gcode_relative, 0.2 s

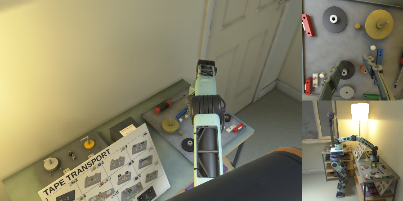R 498 -500 67, 0 0 -100, 93 37 0, 60. Base. Camera -63 259 1056, 55 -46 -70, -65 -76 0

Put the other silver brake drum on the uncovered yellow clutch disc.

G91 G1 X-3.2 Y-8.1 Z-8.5 A-0.3 B0.1 C-0.9 S60.5
